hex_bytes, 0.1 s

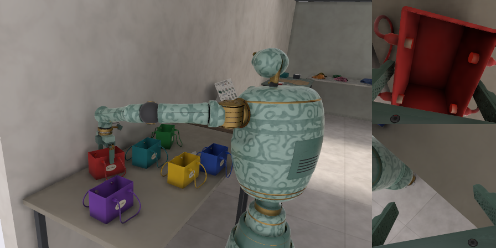R 368 525 1568, -14 99 -7, -45 0 89, 110. L -353 601 1248, 0 100 0, 64 0 -77, 110. Base. Camera 688, 2 31 95, 100 -6 0

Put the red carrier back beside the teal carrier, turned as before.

8017FA7F480080080000D8007FD7D5800800800000800800800
